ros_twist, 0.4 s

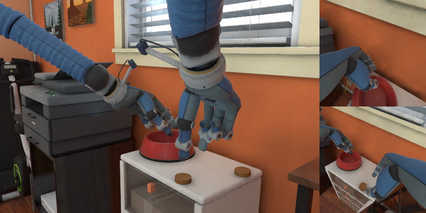R 838 -125 937, -4 22 -97, 98 18 0, 34, tips 27 33 198, 27 116 200, 11 70 120, -18 65 106. L 995 157 897, 41 -57 -71, -76 -64 7, 42, tips 27 -41 198, 41 -108 200, 11 -109 199, -18 -65 107. Camera 346 -589 1169, 62 76 -19, 78 -63 0

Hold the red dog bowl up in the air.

right_twist: {linear: {x: 0.000, y: 0.000, z: 0.000}, angular: {x: 0.00, y: 0.00, z: 0.00}}
right_gripper: {position: 0.034}
right_thumb: {thumb_x: 0.000, thumb_y: 0.000, thumb_z: 0.000}
right_index: {index_x: 0.000, index_y: 0.000, index_z: 0.000}
right_middle: {middle_x: 0.000, middle_y: 0.000, middle_z: 0.000}
right_ring: {ring_x: 0.000, ring_y: 0.000, ring_z: 0.000}
left_twist: {linear: {x: -0.002, y: 0.000, z: -0.043}, angular: {x: 0.00, y: 0.00, z: 0.00}}
left_gripper: {position: 0.042}
left_thumb: {thumb_x: 0.000, thumb_y: 0.000, thumb_z: 0.000}
left_index: {index_x: 0.000, index_y: 0.000, index_z: 0.000}
left_middle: {middle_x: 0.000, middle_y: 0.000, middle_z: 0.000}
left_ring: {ring_x: 0.000, ring_y: 0.000, ring_z: 0.000}
